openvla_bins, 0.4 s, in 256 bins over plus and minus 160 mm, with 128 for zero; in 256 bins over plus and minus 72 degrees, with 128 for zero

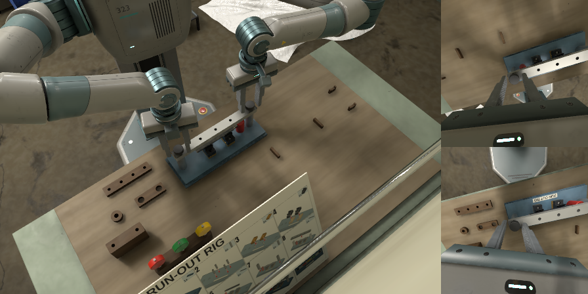R -117 6 973, 4 50 86, 97 -23 9, 43. L 86 -125 1039, 3 50 87, -90 40 -20, 43. Base. Camera 977, -4 -50 -87

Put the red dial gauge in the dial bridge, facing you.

127 124 118 128 127 127 87 129 122 119 128 128 128 87 128 128 128
